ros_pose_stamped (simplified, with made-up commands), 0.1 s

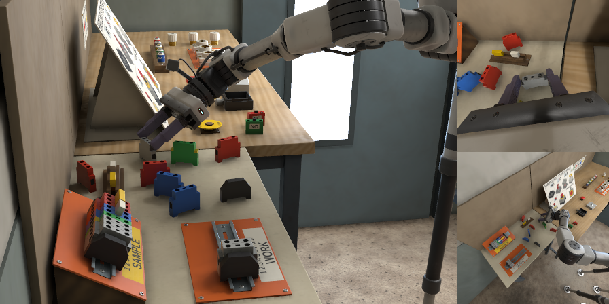R 864 56 51, 74 38 -55, 45 -89 -1, 53. Base. Camera 811 1336 539, -8 -92 -38, -100 8 1
pose: {position: {x: 0.8643, y: 0.0559, z: 0.0509}, orientation: {x: -0.857, y: -0.202, z: -0.461, w: 0.112}}
gripper: {position: 0.0530}
base: {forward: 0.0000, left: 0.0000, turn_left: 0.000}

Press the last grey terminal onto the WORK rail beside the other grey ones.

pose: {position: {x: 0.8643, y: 0.0561, z: 0.0512}, orientation: {x: -0.857, y: -0.202, z: -0.461, w: 0.112}}
gripper: {position: 0.0323}
